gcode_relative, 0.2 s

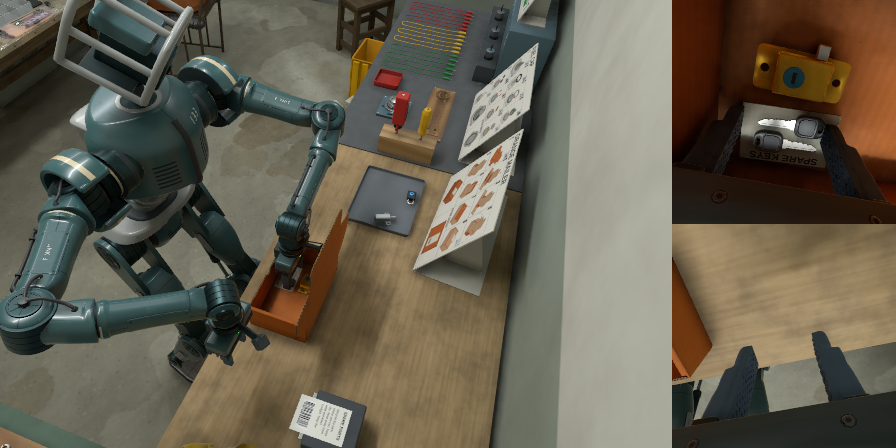R 441 -272 134, -1 1 -100, 15 -99 -1, 48. L 406 20 17, 0 1 -100, 13 -99 -1, 67. Base. Camera 804 -584 1100, -27 58 -77, 88 47 5

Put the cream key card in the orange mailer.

T2 G91 G1 X0.2 Y-0.3 Z25.1 A0.0 B0.0 C0.0 S67.0
